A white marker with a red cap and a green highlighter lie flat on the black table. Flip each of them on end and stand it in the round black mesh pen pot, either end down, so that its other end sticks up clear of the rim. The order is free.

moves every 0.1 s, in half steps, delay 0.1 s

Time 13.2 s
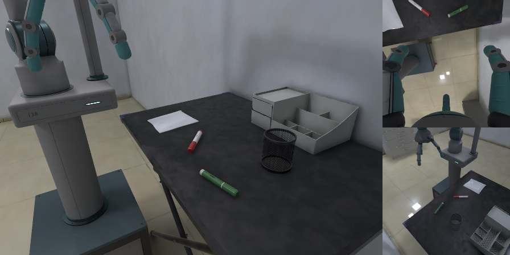C526 R453510366512599502479505402185t500394679i591553679m409553679e379421447

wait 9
R502502499t500501500i499500500m501500500
R516510497497498499500t500512500i490494500m510494500
R532518495496498495500
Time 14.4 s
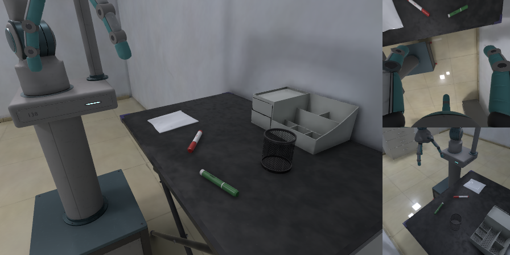C526 R453510366512599502479505402185t500395679i591553679m409553679e379421447

R547526495490498489500t500510499i491495499m509495499
R554532492482500483500t500507499i491495499m509495499
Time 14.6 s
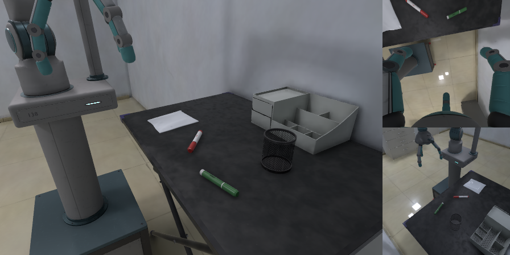C526 R457512365514599501480504402171t500405679i582548680m417548680e381421446

R552532493480502477500t500506500i490494500m510494500
R549530494479502475500t500506500i490494500m510494500
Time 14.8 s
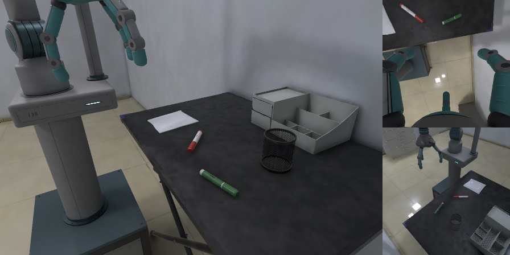C526 R463516364519598495480498402161t500409679i578545679m422545679e381422447

R547528495479502475500t500506500i489494500m511494500
R547530495479502475500t500507500i490494500m510494500
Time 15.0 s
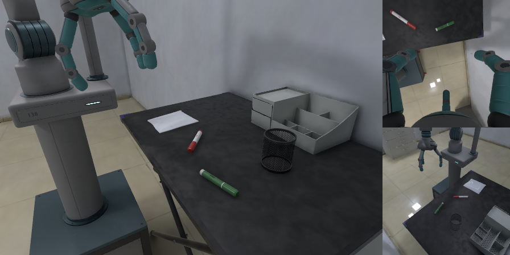C526 R469519363528595487479493403148t500413679i571541679m429541679e380422448

R549530494478504474500t500508500i490494500m510494500
R552534493478504474500t500509500i490494500m510494500
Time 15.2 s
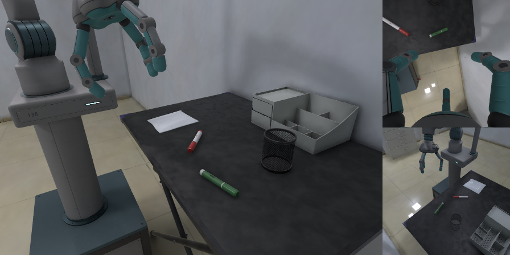C526 R474522362536591480477488403135t500418679i564537679m436537679e379422449

R561540492485502480500t500509500i490494500m510494500
R568546489493502486500t500509500i490494500m510494500
